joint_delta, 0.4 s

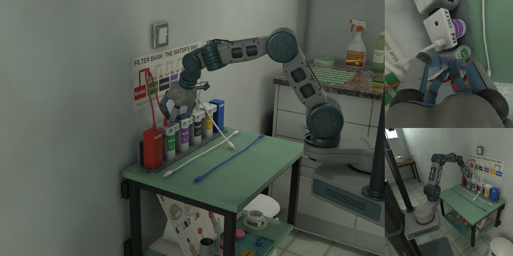R joints -48 10 25 86 24 43 -113, 641 360 164, 48 0 -88, -57 76 -31, 7, tips 0 -18 156, 9 0 155, 0 8 156, -16 0 156. Torso joints 528. Camera -655 1367 719, 72 -61 -34, -64 -76 1

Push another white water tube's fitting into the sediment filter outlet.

R507497526486488509501493t500526484i466500472m500465471r537500472
